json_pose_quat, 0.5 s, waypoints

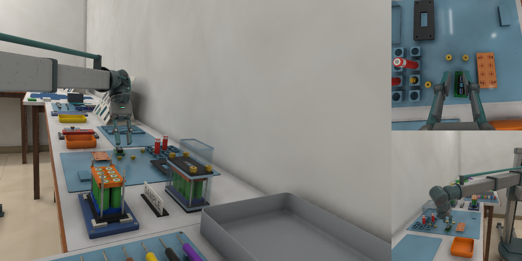R 582 -629 856, -53 2 -85, 3 100 0, 26. Base. Camera -307 -379 1086, 84 -50 -19, -50 -86 9
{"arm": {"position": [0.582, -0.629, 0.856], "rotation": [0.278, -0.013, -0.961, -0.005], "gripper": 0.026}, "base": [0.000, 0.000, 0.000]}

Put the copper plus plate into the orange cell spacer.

{"arm": {"position": [0.581, -0.733, 0.849], "rotation": [0.305, -0.019, -0.952, -0.006], "gripper": 0.015}}
